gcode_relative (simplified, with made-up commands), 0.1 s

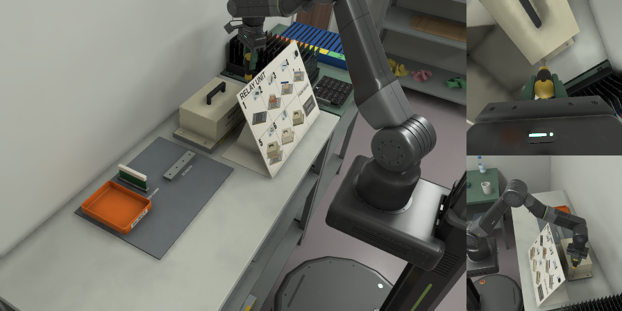R 629 -257 200, 0 0 -100, 86 -52 0, 31. Base. Camera 74 901 934, 34 -66 -68, -87 -50 5

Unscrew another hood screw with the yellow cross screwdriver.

G91 G1 X0.3 Y-0.3 Z0.0 A0.0 B0.1 C-11.5 S22.0
